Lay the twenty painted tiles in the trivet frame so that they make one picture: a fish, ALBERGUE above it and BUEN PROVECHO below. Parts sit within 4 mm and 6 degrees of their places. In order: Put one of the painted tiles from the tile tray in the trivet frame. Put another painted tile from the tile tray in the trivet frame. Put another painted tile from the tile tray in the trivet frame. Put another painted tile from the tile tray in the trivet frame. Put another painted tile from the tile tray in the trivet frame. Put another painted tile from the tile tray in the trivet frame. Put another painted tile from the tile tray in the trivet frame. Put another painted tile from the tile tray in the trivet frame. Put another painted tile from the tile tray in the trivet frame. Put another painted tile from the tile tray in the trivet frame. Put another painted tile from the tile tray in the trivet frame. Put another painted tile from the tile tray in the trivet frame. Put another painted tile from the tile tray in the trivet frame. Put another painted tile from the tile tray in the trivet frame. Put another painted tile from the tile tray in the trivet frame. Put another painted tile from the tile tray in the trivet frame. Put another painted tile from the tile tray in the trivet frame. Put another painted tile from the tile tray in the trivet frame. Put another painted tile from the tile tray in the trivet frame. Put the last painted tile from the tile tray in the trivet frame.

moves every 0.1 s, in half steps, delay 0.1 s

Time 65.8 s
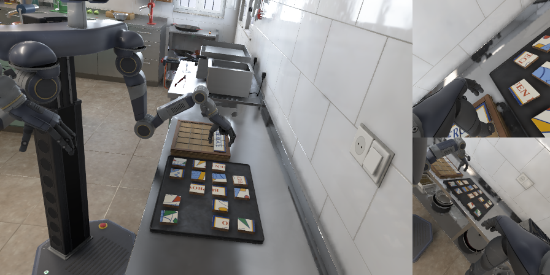C528 R408612425500600500596500527096t515488623i521606624m504606625r487607622l472604602e342624419 L535660553500600500400500502072t515497624i524410625m507409625r490460566l478461559e449656564

B506483517
B511471530
B515461540
B518452548
B521446555
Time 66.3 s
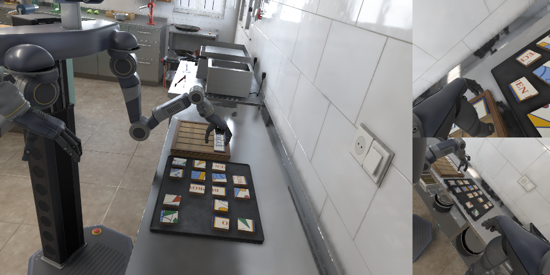C528 R418612410500600500593500538096t515488623i521606624m504606625r487607622l472604602e353624397 L529660553500600500401500490072t515497624i524410625m507409625r490460566l478461559e442656553

B523443560
B524442561
B523443560
B522446556
B520451551
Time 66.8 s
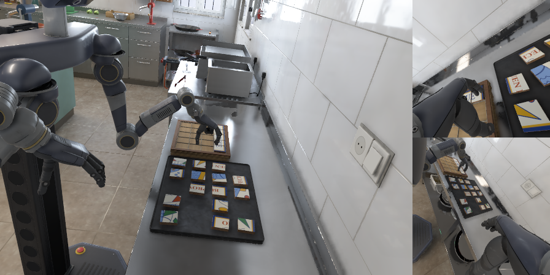C528 R442612386500600500582500558096t515488623i521606624m504606625r487607622l472604602e382624358 L518660549500600500405500468072t515497624i524410625m507409625r490460566l478461559e433656531

B516459542
B511469532
B507480521
B503492510
L497500505
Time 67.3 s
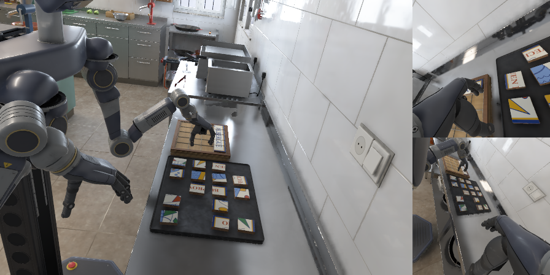C528 R455612376499600500575500566096t515488623i521606624m504606625r487607622l472604602e398623342 L513660547500600500409500458072t515497624i524410625m507409625r490460566l478461559e431656520

hold
hold
hold
hold
hold
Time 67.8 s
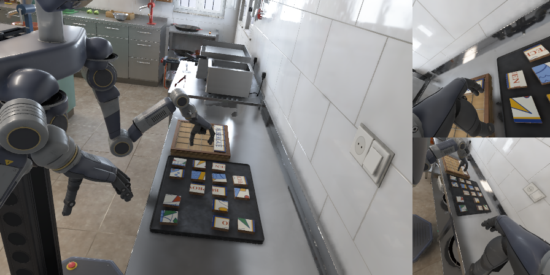C528 R455612377500600500575500566096t515488623i521606624m504606625r487607622l472604602e398624343 L513660548500600500409500458072t515497624i524410625m507409625r490460566l478461559e431656520

hold
hold
L495500497500508500500
L492500488500516500500
L487498479500528500500
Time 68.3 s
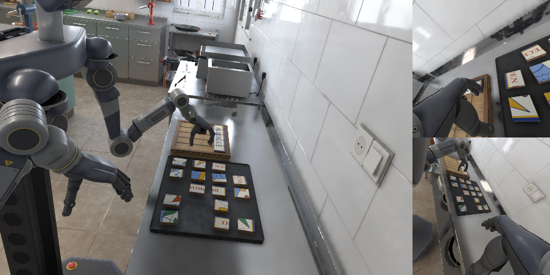C528 R455612377500600500575500566096t515488623i521606624m504606625r487607622l472604602e398624343 L512660546500600500406500466072t515497624i524410625m507409625r490460566l478461559e430656520

L485498473500540500500
L481500468500548500500
L477500463500554500500
L476498459497558499500
L476498459498558501500
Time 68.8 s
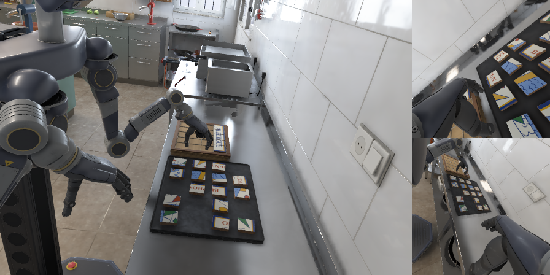C528 R455612377500600500575500566096t515488623i521606624m504606625r487607622l472604602e398624343 L507660536500600500401500514072t515497624i524410625m507409625r490460566l478461559e427657519

L477500461500558500500
L479500461500558500500
L478500459498556501500
L476500459498556501500
L477500461500558500500
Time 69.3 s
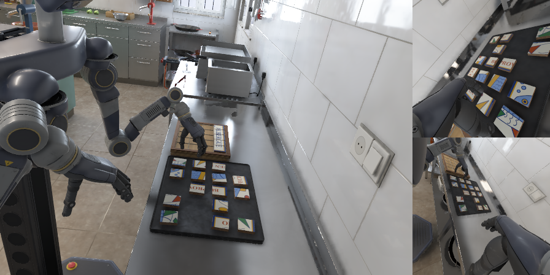C528 R455612377500600500575500566096t515488623i521606624m504606625r487607622l472604602e398624343 L501660525500600500423500563072t515497624i524410625m507409625r490460566l478461559e429657521

L477498461500558500500
L479498461500558500500
L478500459498556501500
L476506459498556501500e509494516
L477516461500556500500e500494527
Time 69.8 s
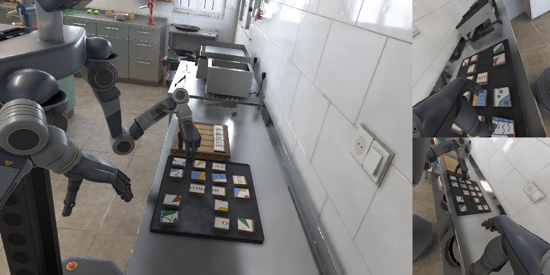C528 R455612377500600500575500566096t515488623i521606624m504606625r487607622l472604602e398624343 L495661513500600500467500594072t515497624i524410625m507409625r490460566l478461559e432655524

L481524466500552500500e497494528
L482532470500544500500e495496518
L486534477498532501500
L491532484498522501500
L493522492500512500500
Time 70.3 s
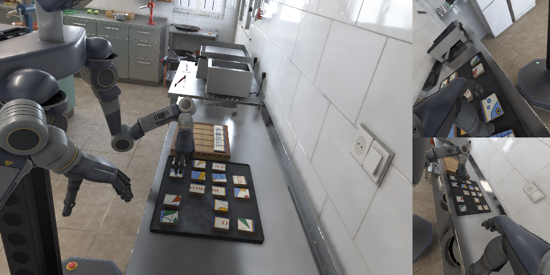C528 R455612377500600500575500566096t515488623i521606624m504606625r487607622l472604602e398624343 L492669507500600500498500600072t515497624i524410625m507409625r490460566l478461559e431655527

L495514497
L498506501500502500500
hold
hold
hold
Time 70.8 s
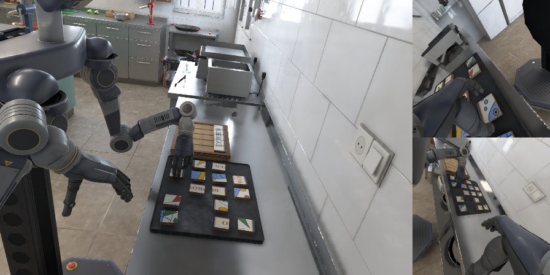C528 R455612377500600500575500566096t515488623i521606624m504606625r487607622l472604602e398624343 L492671507500600500501500600072t515497624i524410625m507409625r490460566l478461559e430655527

L499510503t500495500i500505500m500505500
L497520503
L496520501t500495500i500505500m500505500
L498514501t500495500i500505500m500505500
Lt499495500i500505500m500505500
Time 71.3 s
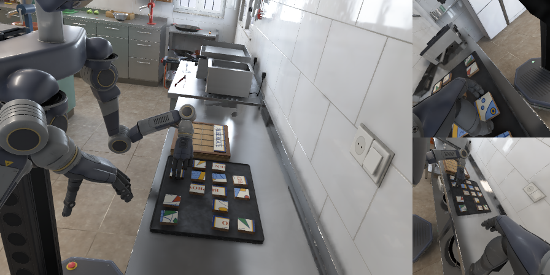C528 R455612377500600500575500566096t515488623i521606624m504606625r487607622l472604602e398624343 L492675507500600500501500600061t516491624i524416625m507415626r490460566l478461559e429656526

L499502503t499495500i500505500m500505500
Lt500496500i500505500m500505500
Lt500501500i500501500m500505500
Lt500497500i500501500m500501500
Lt501490500i499503500m500503499r500500498l501500499
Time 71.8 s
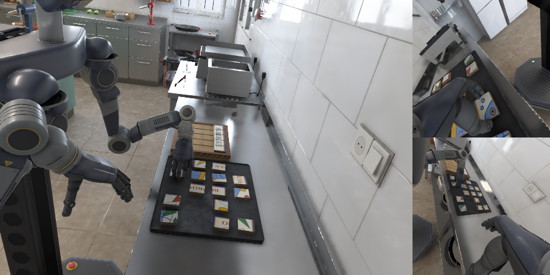C528 R455612377500600500575500566096t515488623i521606624m504606625r487607622l472604602e398624343 L492675507500600500501500600054t515489624i524420625m507420626r490460566l478461559e428656526

Lt501484498i499506499m500505498r500500497l501500497
Lt501485498i499507499
Lt501485498i500509499m499508498r500500497
Lr500500497l500500498
L498496501t500485498l501500498
L498488501m500508499r500500497l500499498
